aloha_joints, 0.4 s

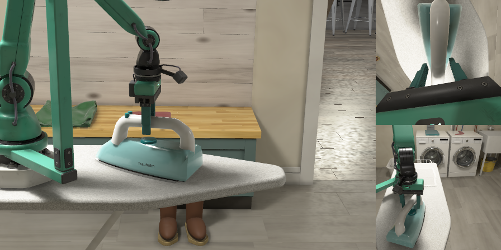R joints 36 4 131 44 -164, 255 -187 997, 1 -1 -100, -79 -61 0, 53. Camera -750 -1281 1475, 69 66 -30, 69 -72 2
[0.633, 0.076, 2.290, 0.766, -2.859, 0.48]

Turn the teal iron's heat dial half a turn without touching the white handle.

[0.634, 0.147, 2.313, 0.679, -2.860, 0.48]
